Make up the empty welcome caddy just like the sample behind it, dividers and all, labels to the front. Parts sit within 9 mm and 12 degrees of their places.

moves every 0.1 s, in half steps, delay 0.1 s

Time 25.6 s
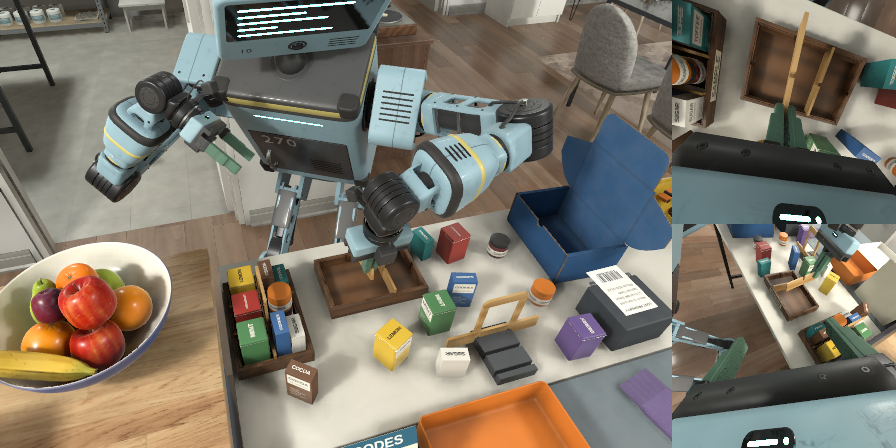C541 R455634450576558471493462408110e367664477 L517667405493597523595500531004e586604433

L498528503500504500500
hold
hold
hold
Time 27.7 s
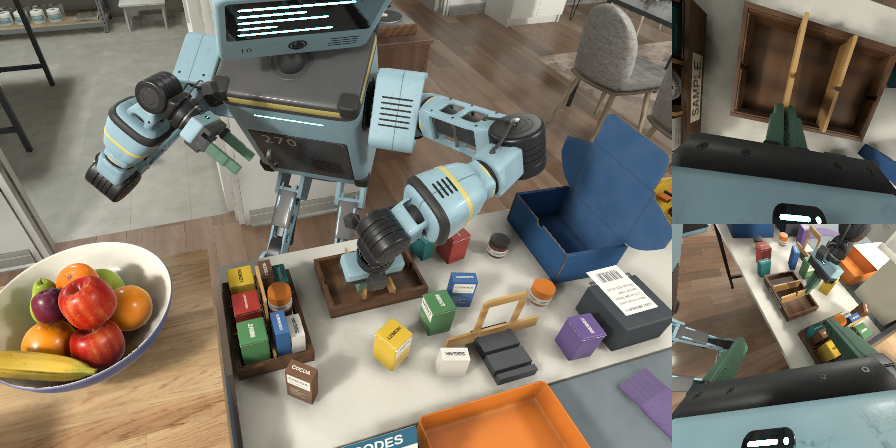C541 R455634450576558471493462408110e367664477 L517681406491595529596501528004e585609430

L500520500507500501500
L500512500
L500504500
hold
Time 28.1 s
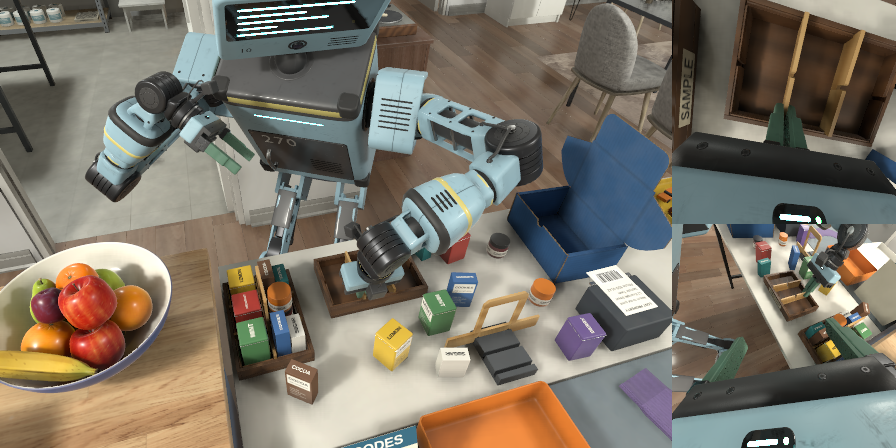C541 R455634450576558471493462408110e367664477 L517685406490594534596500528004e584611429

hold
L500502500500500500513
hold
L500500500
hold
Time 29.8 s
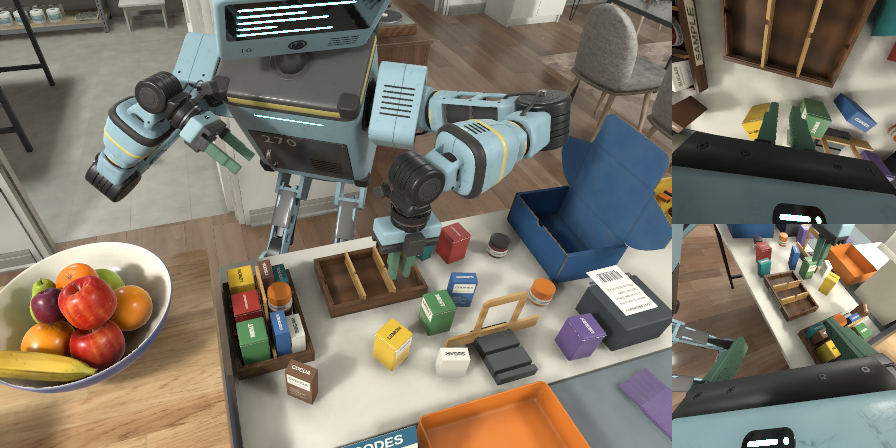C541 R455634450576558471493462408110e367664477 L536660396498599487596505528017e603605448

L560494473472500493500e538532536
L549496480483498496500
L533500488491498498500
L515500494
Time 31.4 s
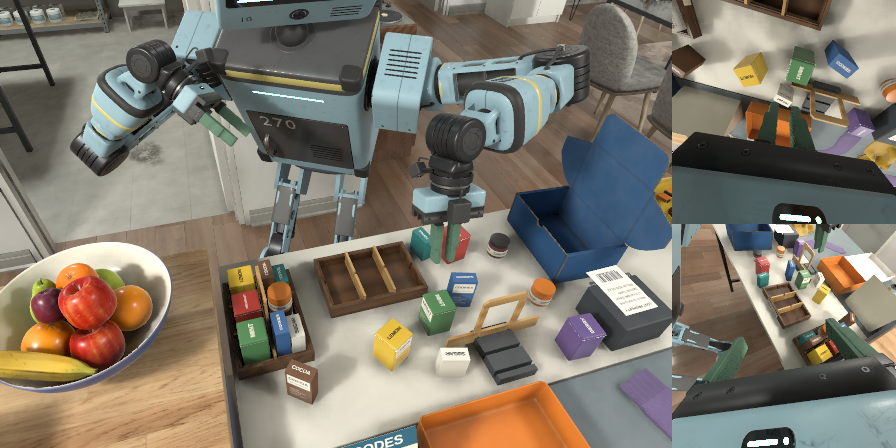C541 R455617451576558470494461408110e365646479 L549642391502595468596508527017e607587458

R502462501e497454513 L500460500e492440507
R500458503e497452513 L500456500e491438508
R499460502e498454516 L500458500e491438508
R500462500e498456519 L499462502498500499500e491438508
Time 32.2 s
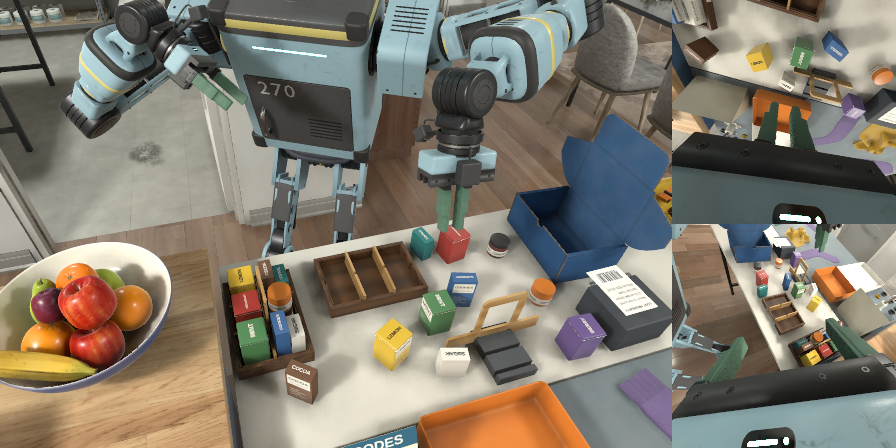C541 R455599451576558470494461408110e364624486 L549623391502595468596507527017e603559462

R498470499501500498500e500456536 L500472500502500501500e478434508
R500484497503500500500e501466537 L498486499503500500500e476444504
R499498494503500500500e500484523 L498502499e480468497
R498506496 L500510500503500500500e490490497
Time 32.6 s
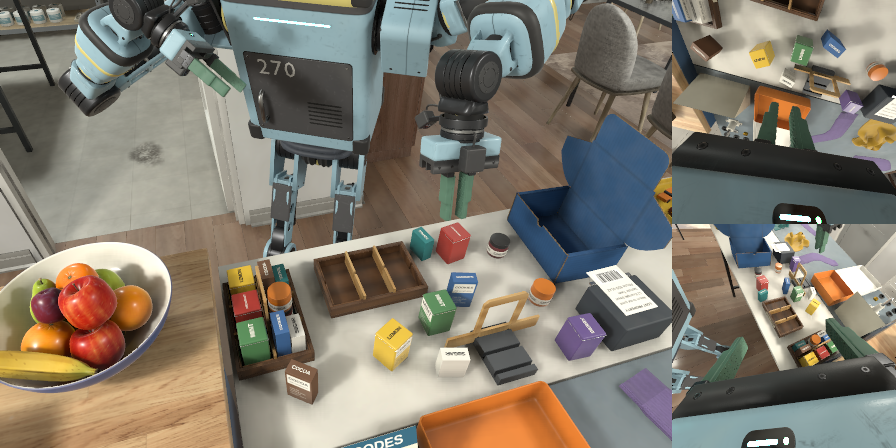C541 R455593450576558471494462408110e364614495 L549618391502595469596507527017e597542463

hold
hold
hold
L500496500
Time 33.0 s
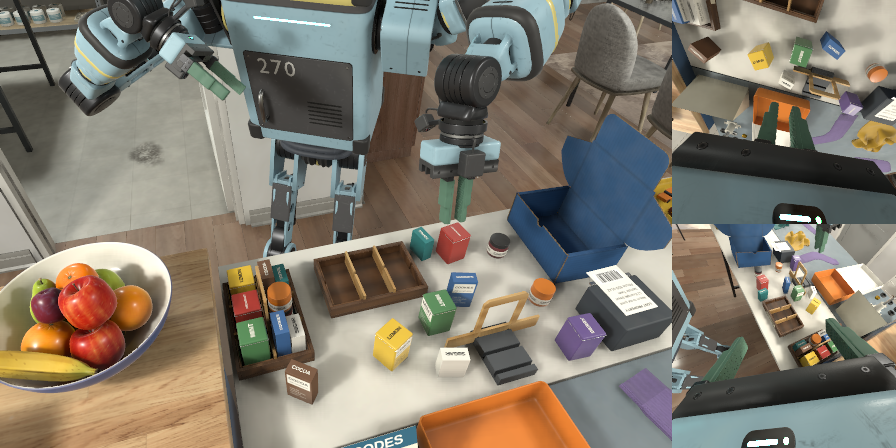C541 R455594450576558471494462408110e364614495 L549619391502595470596507528017e597543463

hold
L507496498
L515492497497496500500
L525488497497490500500
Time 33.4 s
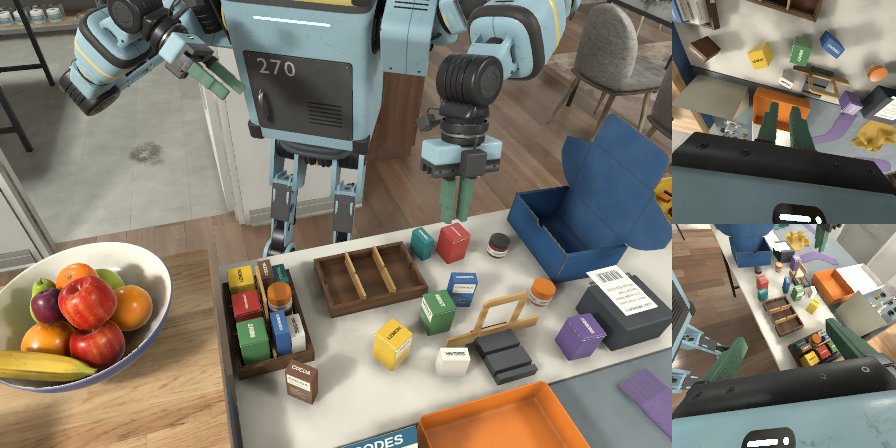C541 R455594450576558471494462408110e363614495 L551619390502595469596507529017e598543463

L534486496499486502500
L542486495498484503500
L551482494495480503500e517496524
L559480496495476503500
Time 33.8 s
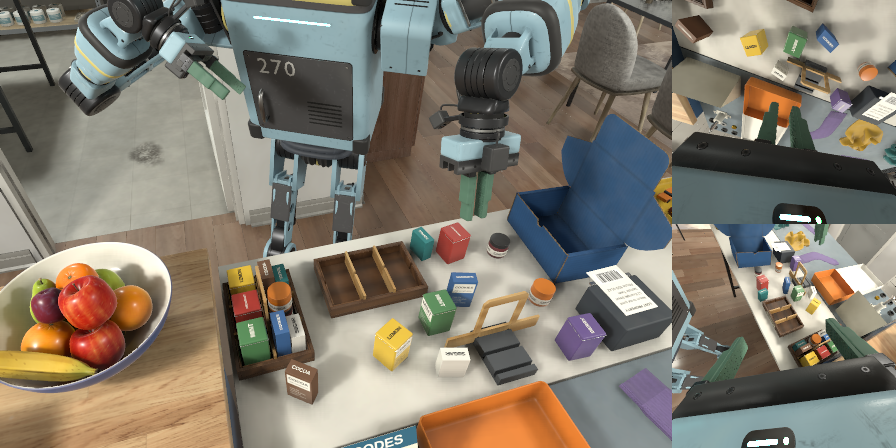C541 R455594450576558471494462408110e364614495 L558616390504595468592509538017e600544466

L565480498496474505500
L571484501496472505500e528510530
L576484502497470507500e528508535
L580486505495468509500e530512537
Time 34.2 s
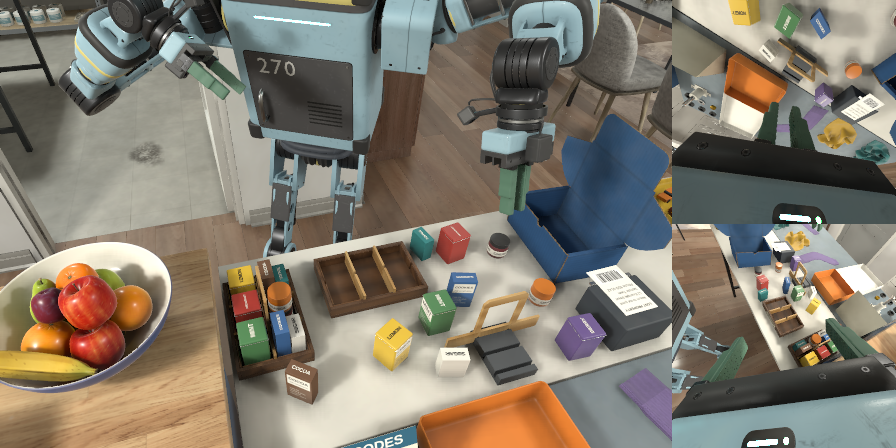C541 R455594450576558471494462408110e363614495 L575612389507594466580515558017e608545475

L581490511497466510500e531518538
L580496515498464512500
L579504517498464512500
L575508519499464514500
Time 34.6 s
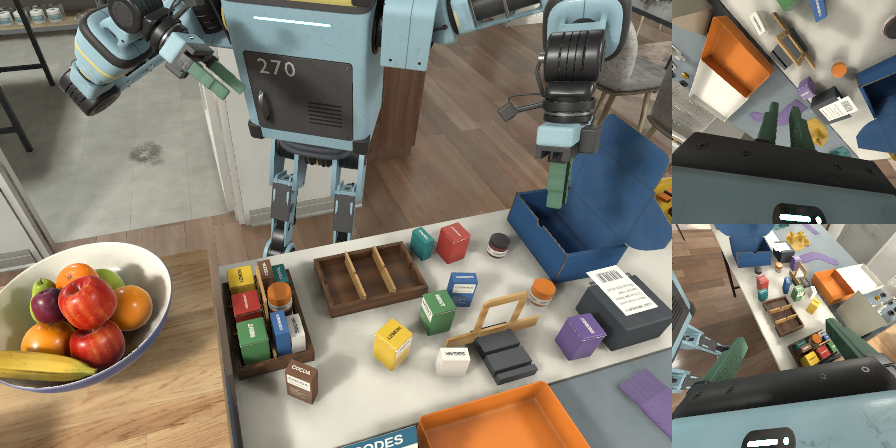C541 R455594450576558471494462408110e363614494 L593611392508594466560522577017e615551483

L569516519500464516500
L563524520502464517500
L553530520503466518500e524544522
L543536519505468519500e523552516
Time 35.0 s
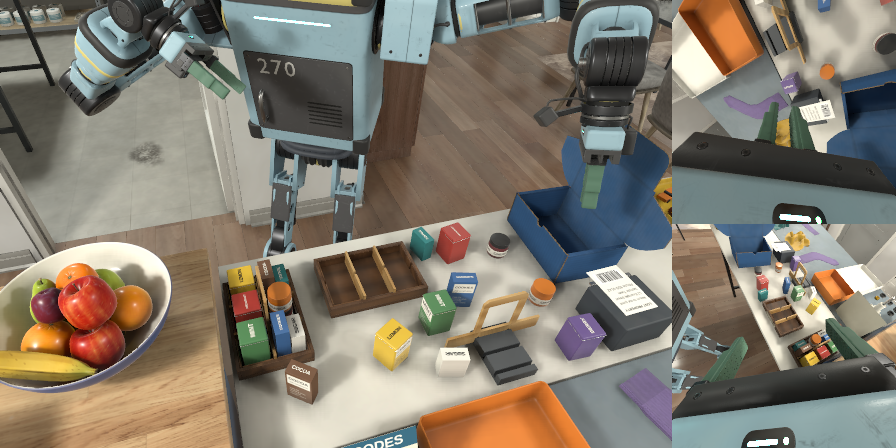C541 R455594450576558471494462408110e363614495 L607616397504595469533528590017e621560489

L535542517505470519500e520556511
L524546514508472519500e515556504
L511548509508474519500e510552497
L502546504508476519500e506550492
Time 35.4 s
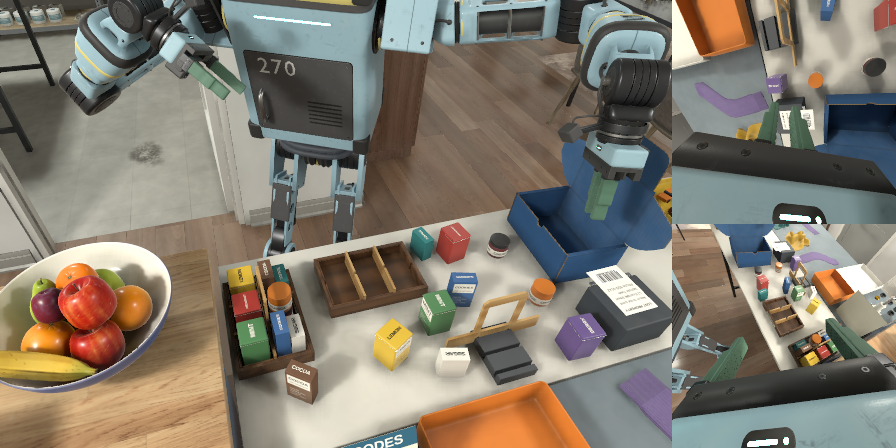C541 R455594450576558471494462408110e364614495 L612624399497596474511526596017e624569490

L493546499509478517500e503552487
L484544495510480516500e497548478
L473540492512482514500e494544475
L468538489510486513500
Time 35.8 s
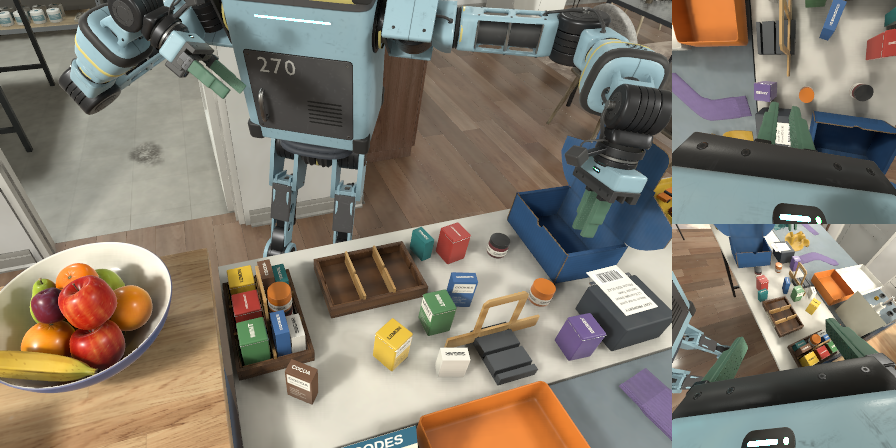C541 R455594450576558471494462408110e364614495 L609636399487597481490518598017e624583486

L466528485508488512500
L463528483511490509500e486532463
L461518479509490507500e484522462
L453510475509492507500e481516459
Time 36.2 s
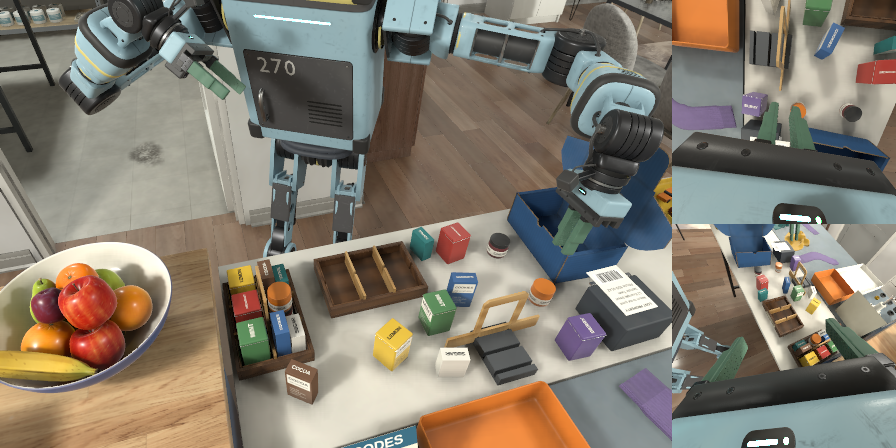C541 R455594450576558471494462408110e364615495 L601642395481597486481510598017e621589479

L456504478509494505500e480512461
L462504480506494502500e482508465
L465500480506496499500e482504468
L467496481506496499500e482500468
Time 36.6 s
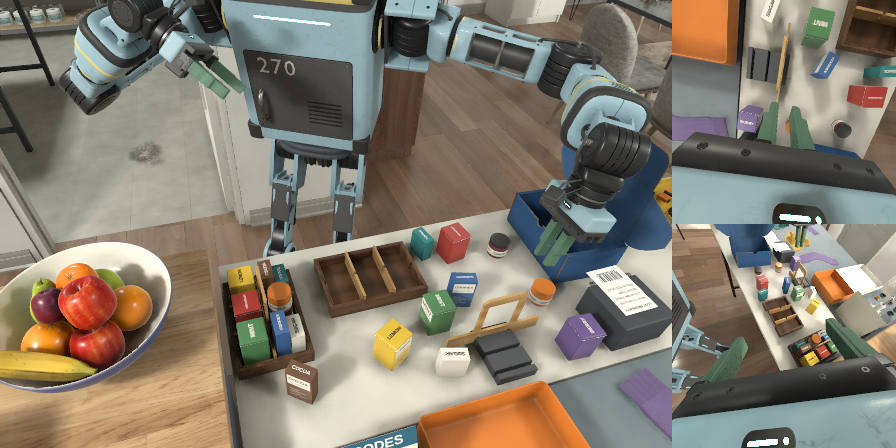C541 R455594450576558471494462408110e364614495 L593642391480597491477504597017e618591473

L468494482506496499500e482498471
L474490484504496498500e484496475
L478490485e486494479
L480492487502498497500e487494482
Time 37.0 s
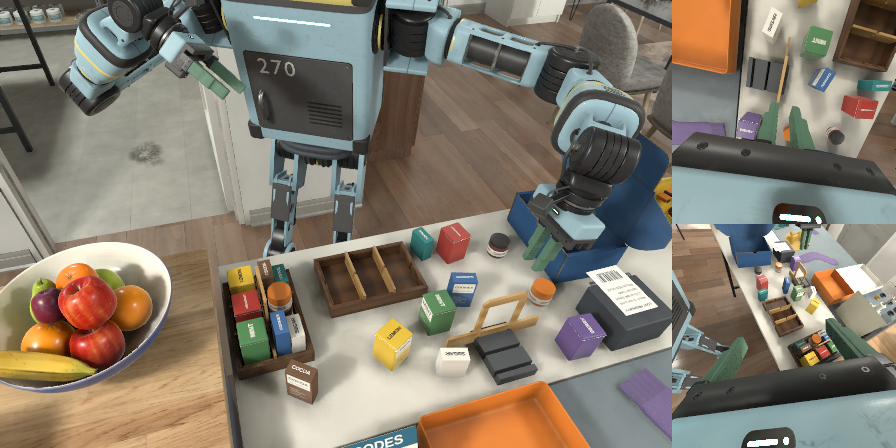C541 R455594450576558471494462408110e364614494 L586641387481598494474501597017e614590465

L483492489e488494483
L486492492501498498500e492494488
L491492493501498498500
L494496495
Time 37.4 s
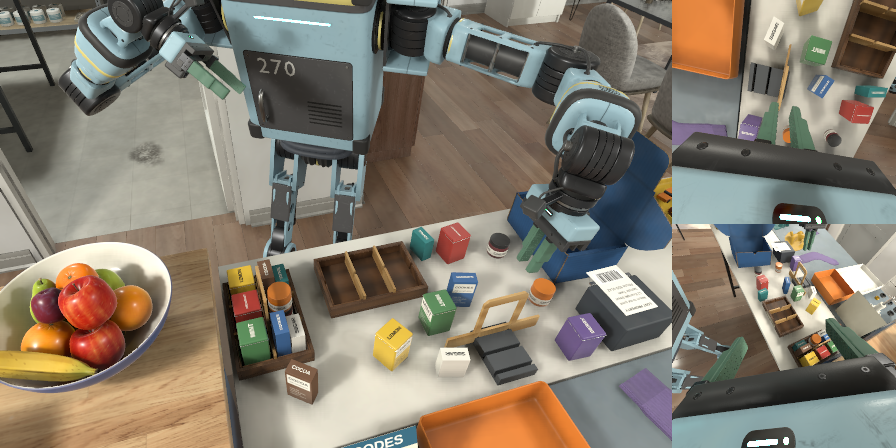C541 R455594450576558471494462408110e364614495 L583639385483598495473500596017e612589463

L497498498
L498498499
hold
hold
hold
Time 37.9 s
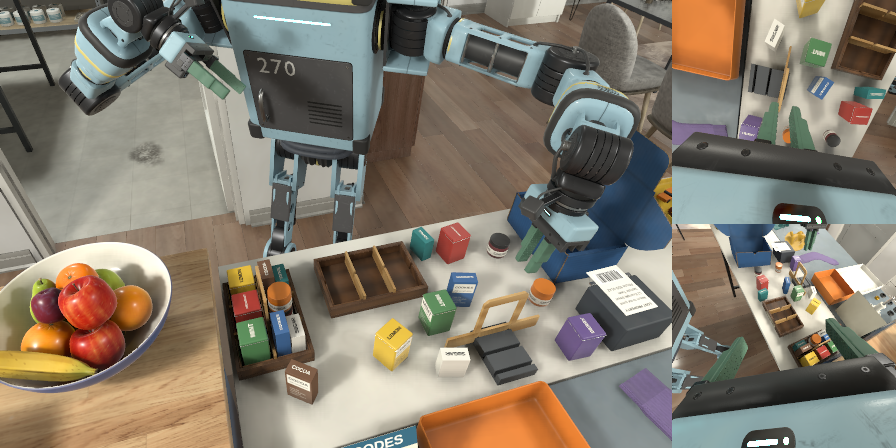C541 R455594450576558471494462408110e364614495 L582638384483598495473500596017e611589462

L500508500500500500503
L500520500501500498515
L502534501
L500542500
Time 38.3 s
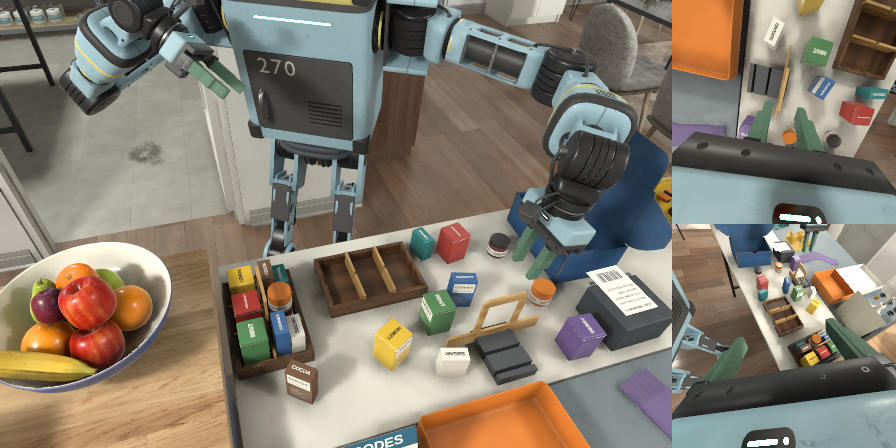C541 R455594450576558471494462408110e364614495 L582643384484599496473500596032e611590461

L500536500
L500524500
hold
L500504500
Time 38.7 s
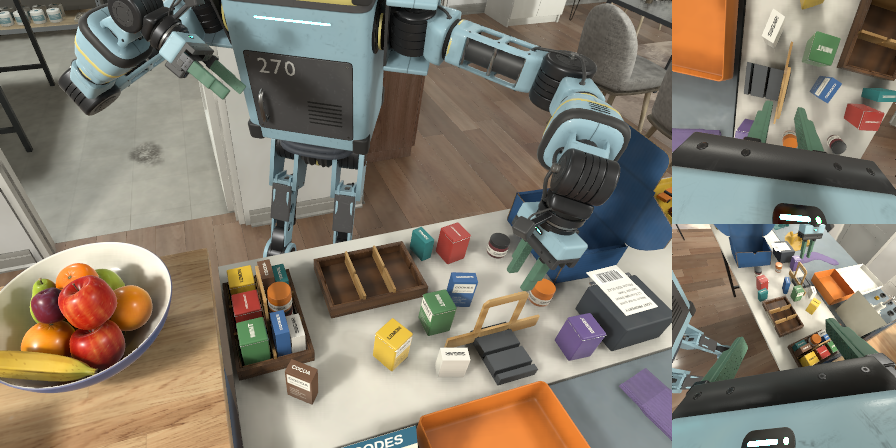C541 R455594450576558471494462408110e364614495 L582648384484599496473500596032e611592461

hold
hold
L498512499
L495526496499500502500
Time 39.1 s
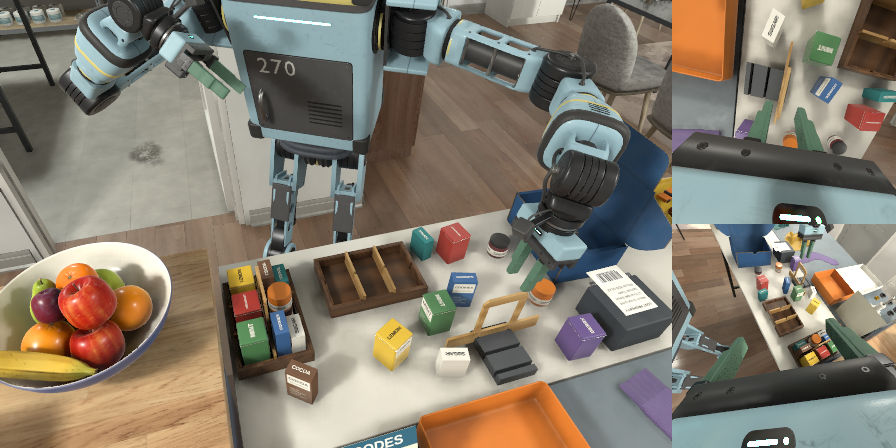C541 R455594450576558471494462408110e364614495 L582649384484599496472500596032e611592461

L493544497
L491552495
L490550497
L493542497
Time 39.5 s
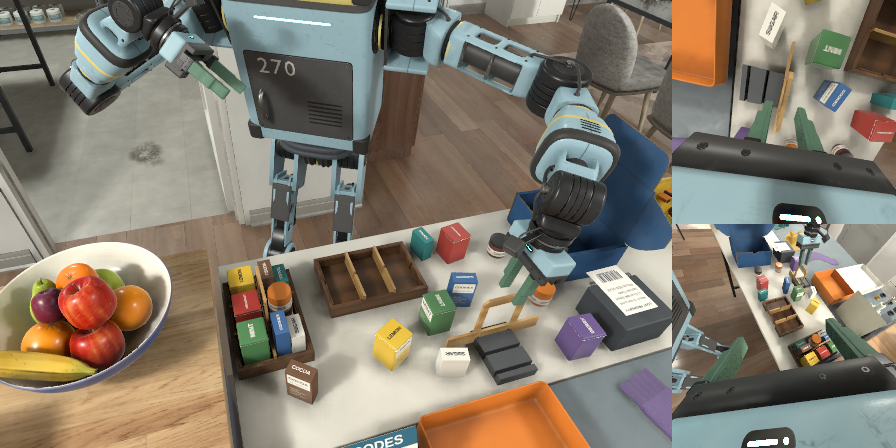C541 R455594450576558471494462408110e364614495 L580660384483598495473500596032e609596460

L496530499
L496522499
hold
hold
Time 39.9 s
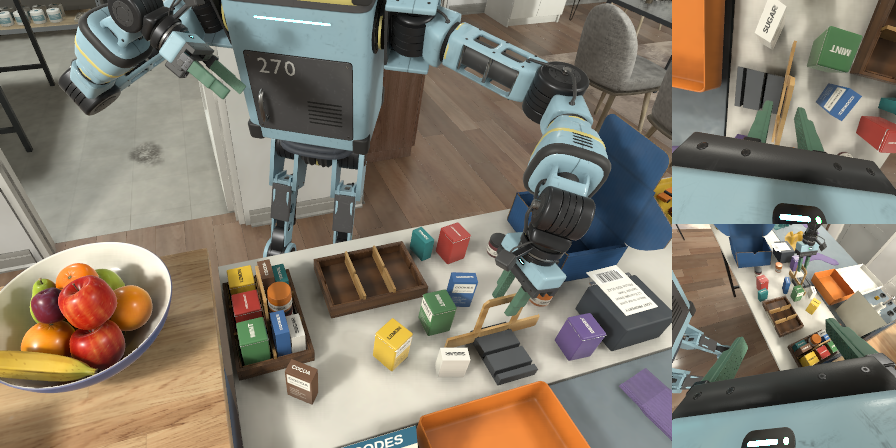C541 R455594450576558471494462408110e364614495 L579665383483598495473500596032e608597459

L500500500498500499468
hold
hold
hold
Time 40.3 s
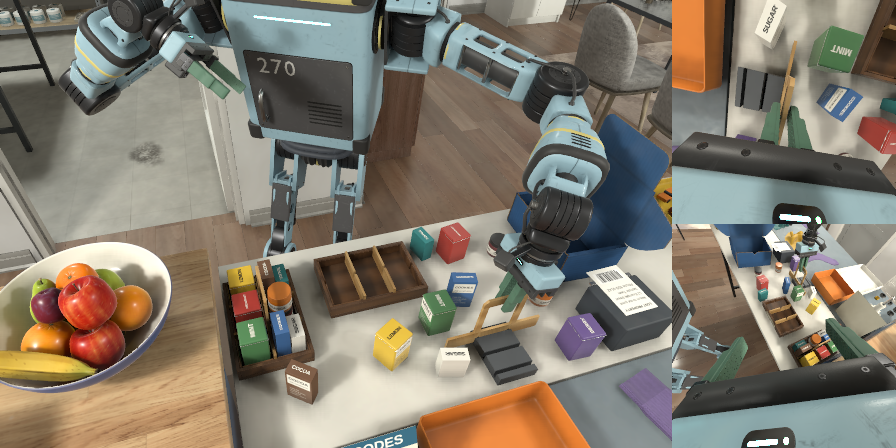C541 R455594450576558471494462408110e364614495 L579665383484598495473501596004e608597460

hold
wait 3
L500480500
L500456500
L500428500
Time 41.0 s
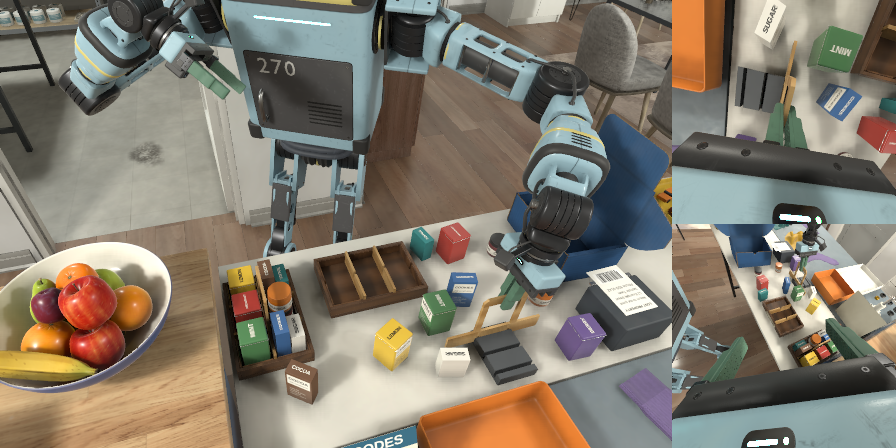C541 R455594450576558471494462408110e364614495 L579662383483598495473501596004e609596460

L499412502e506468502
L491404505
L480410512
L452436528
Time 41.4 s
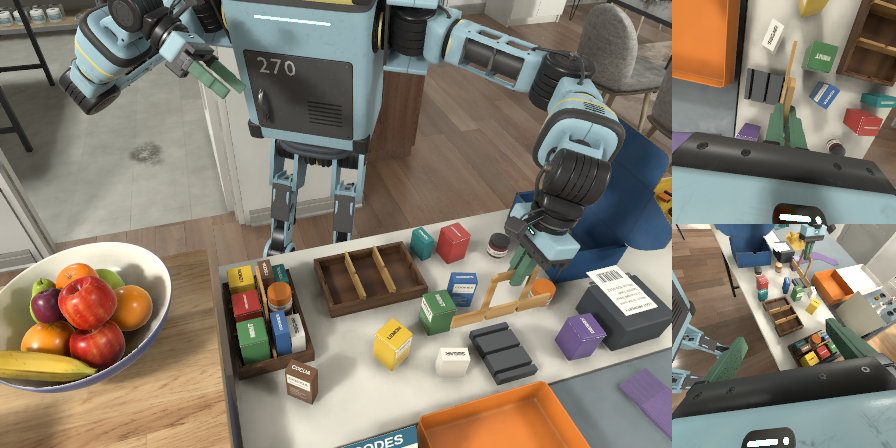C541 R455594450576558471494462408110e364614495 L578643384483598494472501596004e610590461

L425462543501500498500
L413482548502500497500
R500500500 L412494550502500497500
L410500551502500497500
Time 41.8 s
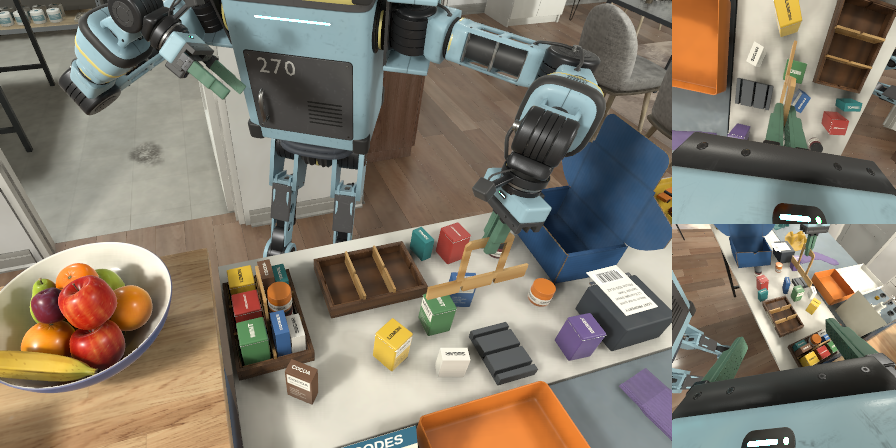C541 R455594450576558471494462408110e364614495 L562635393486599495472501596004e610589461

L410504551
L409506550501500498500e480500477
L410510551502500497500e474500472
L410514551502500497500e469506468
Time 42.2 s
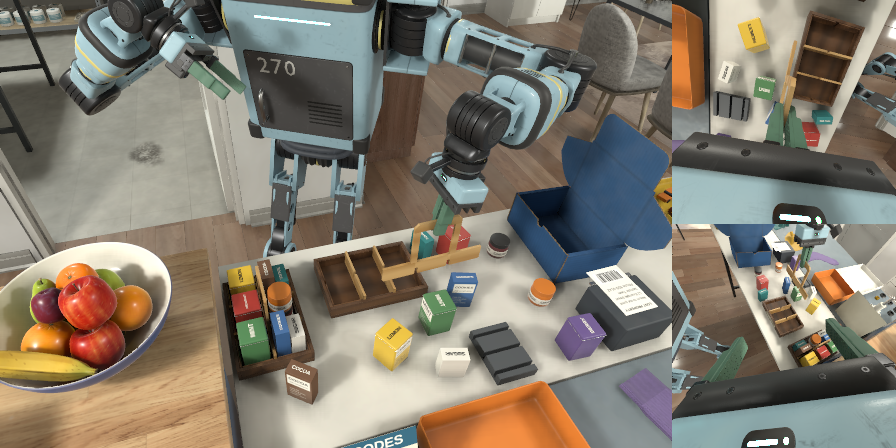C541 R455594450576558471494462408110e364614495 L542636405488599496472501596004e606589456

L413522548e465510464
L420536546502500497500
L430544539
L454544525
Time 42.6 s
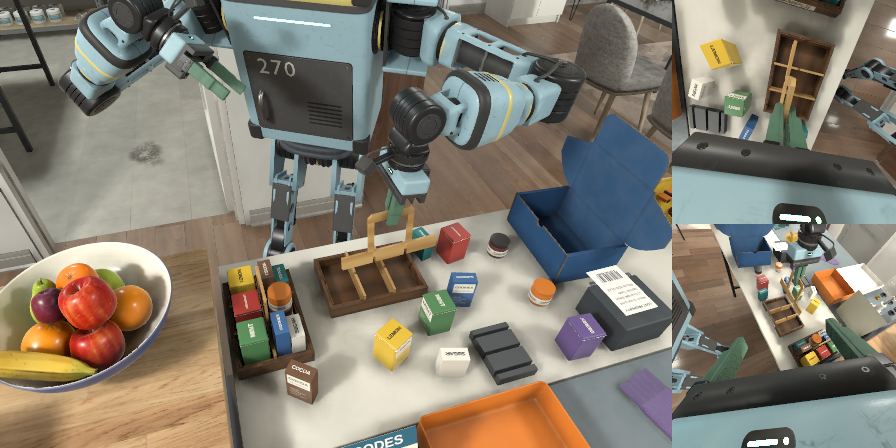C541 R455594450576558471494462408110e364614494 L524642416491600497472500596004e598593448

L479542514
L491524505
hold
L500500500
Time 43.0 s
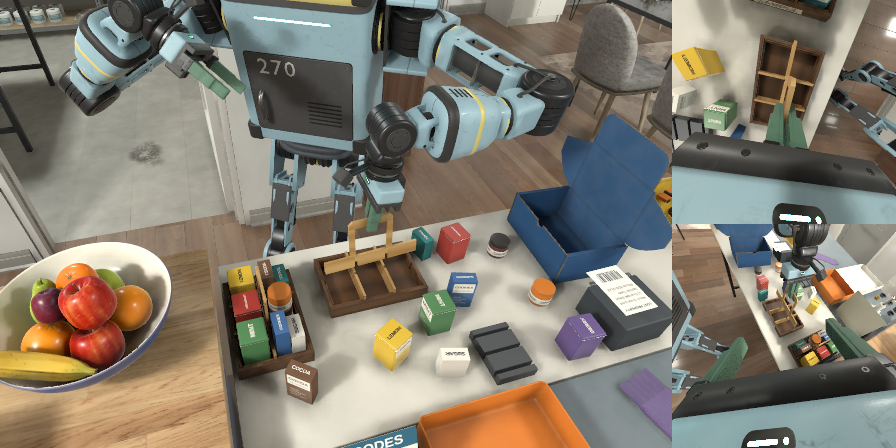C541 R455594450576558471494462408110e364614494 L519649418491600497472500596004e596596447

hold
hold
L502506501
L502514501501500498500
L500518503
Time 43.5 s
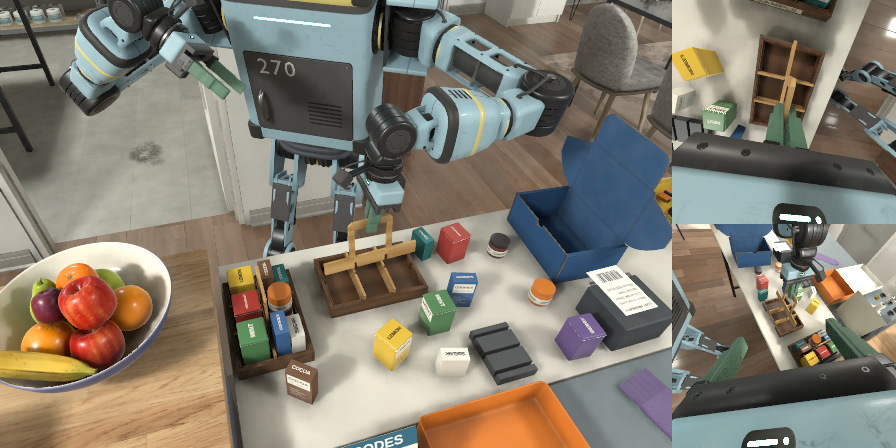C541 R455594450576558471494462408110e364614494 L519650418491600498472500596004e596596447

L500518503
L500518503498500499500
L500516500
L500516500
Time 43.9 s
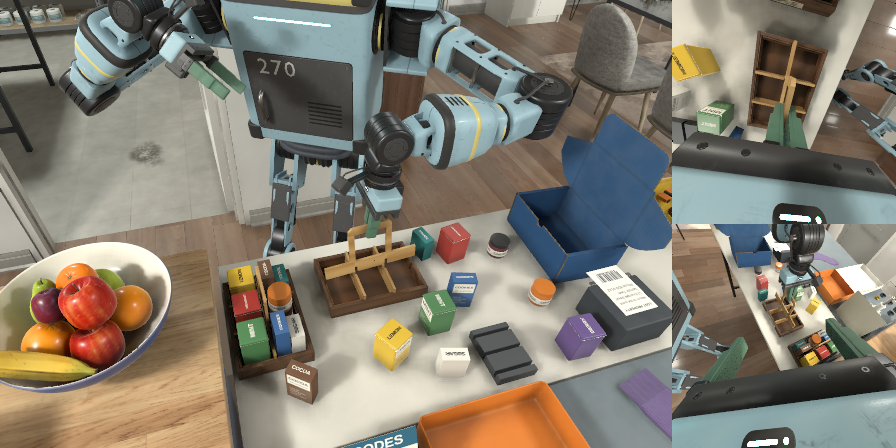C541 R455594450576558471494462408110e364614494 L519655419492600497472500596004e596598447

L500516500
L498514499
L498508499500500503500
L500506500499500504500
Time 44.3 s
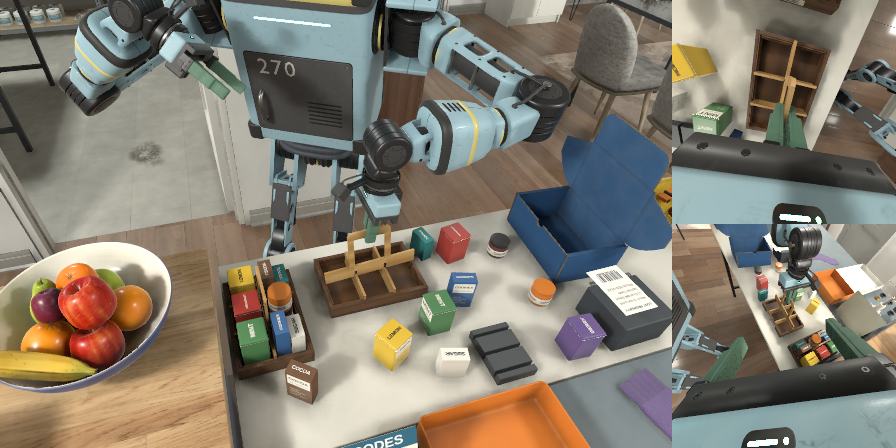C541 R455594450576558471494462408110e364614494 L519658419491600498472500596004e596599448

L503506500498500506500
L504508501498500506500
L502508501498500506500
L502514501499500504500
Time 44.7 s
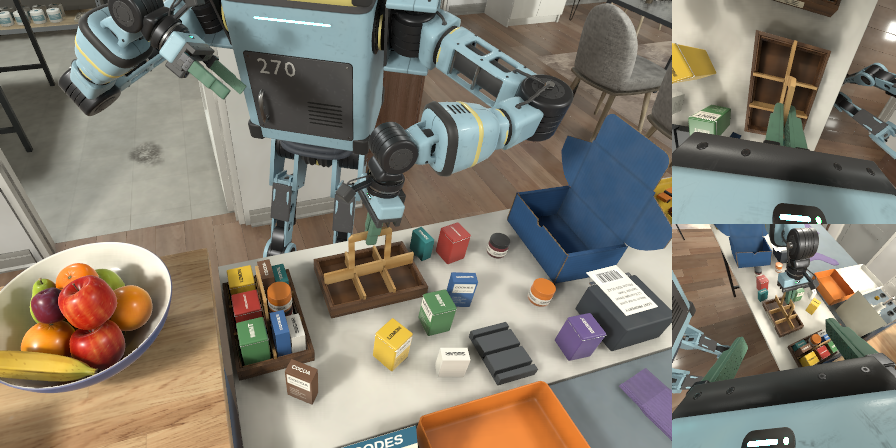C541 R455594450576558471494462408110e364614494 L520659419488599496472500596004e598599449

L503516500499500504500
L503518500498500506500
L502518501
L502512501
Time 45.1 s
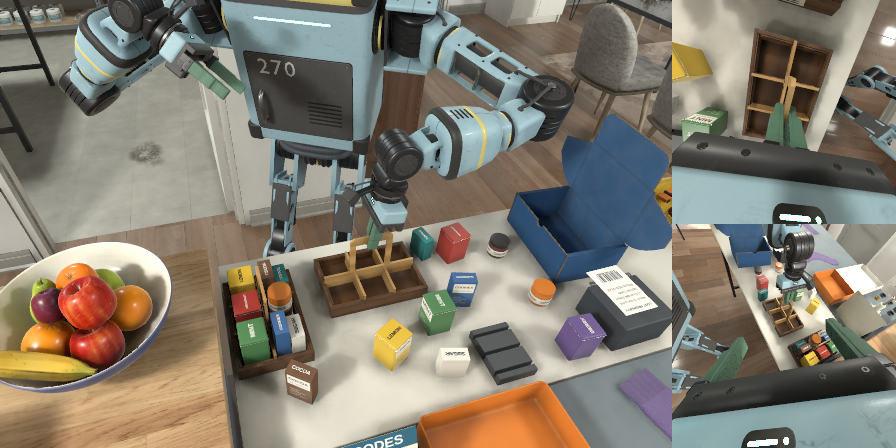C541 R455594450576558471494462408110e364614494 L520663419484599496472500596004e600601451

L500504500
hold
hold
L500500500500500500513
hold
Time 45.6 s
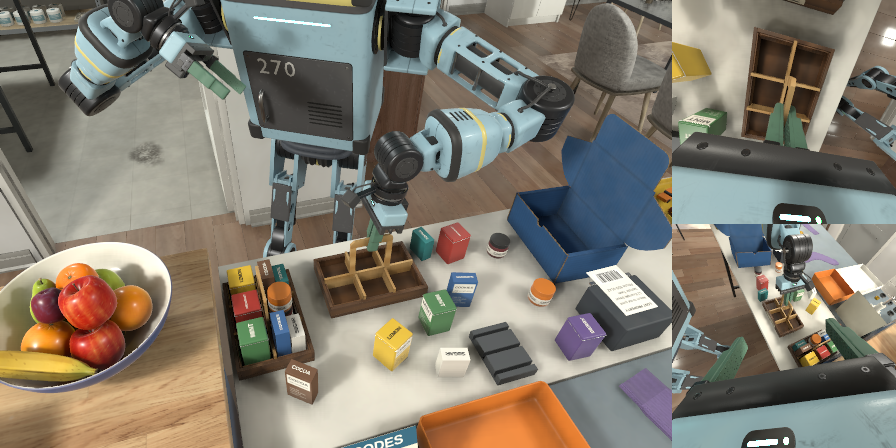C541 R455594450576558471494462408110e364614494 L520664419484599495472500596004e600601452

hold
hold
L500488500
L500468500
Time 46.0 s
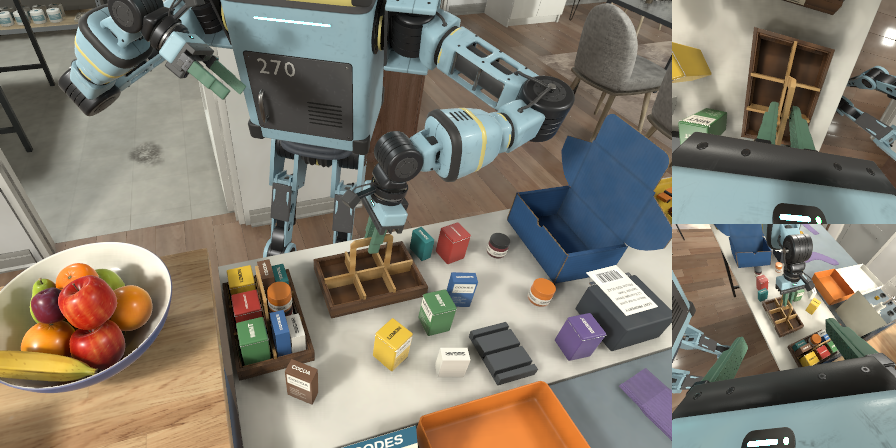C541 R455594450576558471494462408110e364614494 L520663419484599495472500596017e600601452

L512448489501500498505
L531436471502500494500
L554448451502500488527e504470501
L572474435502500484500e501476498
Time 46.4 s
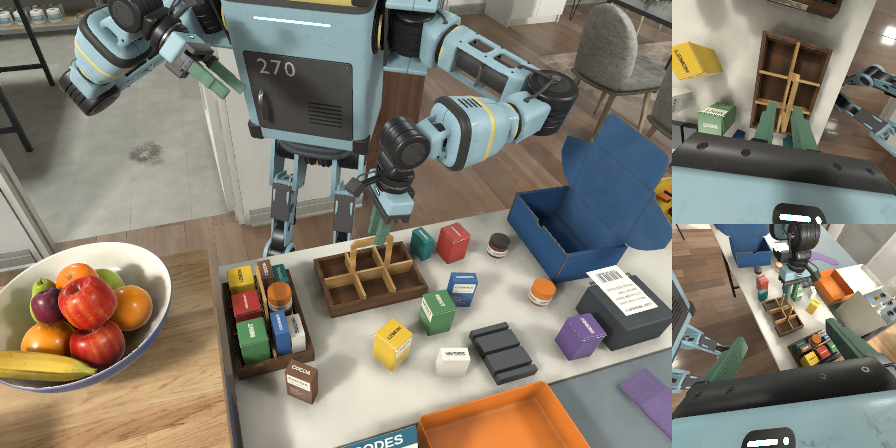C541 R455594450576558471494462408110e364614494 L524653416486599496472500596022e601597452

L581500427505500481540e497486495
L581516427506502479528
L576530430505502481517
L569552440505500481500
